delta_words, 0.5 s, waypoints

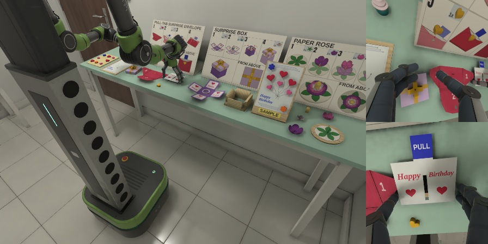R -109 623 1142, 0 100 0, 82 0 -58, 116, tips 0 -67 146, 12 67 146, -12 66 146. L -354 542 1348, 48 84 23, 77 -29 -56, 35, tips 0 27 145, 12 -25 147, -12 -25 147. Base. Camera 1446, -4 65 76, 100 7 0

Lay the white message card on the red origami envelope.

R down 1 tipaway 0 close 11t500505500i500495500m500495500 L right 0 open 1t500500499i500500500m500500500 B500500500
